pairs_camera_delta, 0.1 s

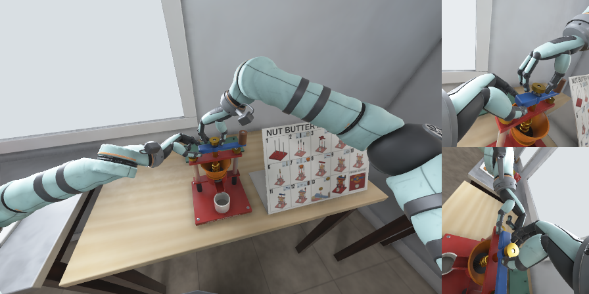R -22 -18 437, 2 76 65, -96 -18 23, 33, tips 13 16 104, 18 62 105, 3 62 105. L -66 9 444, 86 31 40, 6 73 -68, 11, tips 13 -23 104, 13 -58 105, 5 -37 55. Base. Head 8 33. Camera 1363, -2 -75 -66

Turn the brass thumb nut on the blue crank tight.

R: position x=+0 y=+1 z=-1 grip=-1 thumb thumb_x=+0 thumb_y=+0 thumb_z=+0 index index_x=+0 index_y=-1 index_z=+0 middle middle_x=+0 middle_y=+0 middle_z=+0 | L: position x=+0 y=+0 z=+0 grip=-11 thumb thumb_x=+0 thumb_y=-10 thumb_z=-2 index index_x=+1 index_y=+10 index_z=-2 middle middle_x=+0 middle_y=+0 middle_z=-1 | base forward=+0 left=+0 turn_left=+0.0
